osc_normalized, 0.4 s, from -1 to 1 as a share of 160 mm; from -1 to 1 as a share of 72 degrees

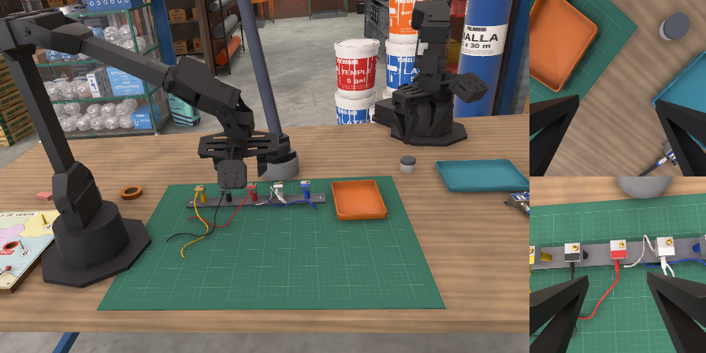R 135 -154 101, -37 23 -90, 55 84 -1, 50. L 282 179 141, -3 -3 -100, -4 100 -3, 66. Camera 812 -440 484, -79 38 -47, 48 87 -9

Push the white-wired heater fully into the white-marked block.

[-0.030, -0.047, 0.022, 0.014, 0.029, -0.006, -0.52, 0.000, 0.000, 0.000, 0.000, 0.000, 0.000, -1.00]
